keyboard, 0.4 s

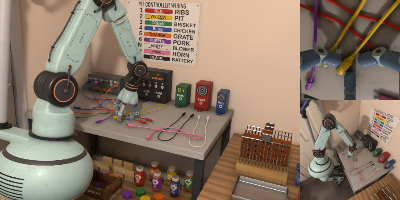R -108 524 1365, -25 97 4, 69 21 -69, 26, tips 0 -21 132, 18 10 132, -19 11 133. Base. Camera 529, 1 30 95, 100 -4 0

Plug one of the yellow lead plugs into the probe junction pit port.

> x13 thumb 0 7 0 index -5 -2 0 middle 7 -4 0
